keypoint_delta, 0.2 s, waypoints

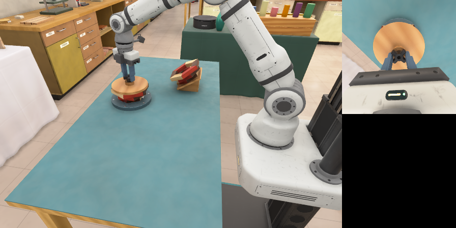R -184 396 814, 0 100 0, 79 0 -61, 34. Base. Camera 513, 0 59 81, 100 0 0

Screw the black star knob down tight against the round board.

R500500500484500513519499487 B500500500
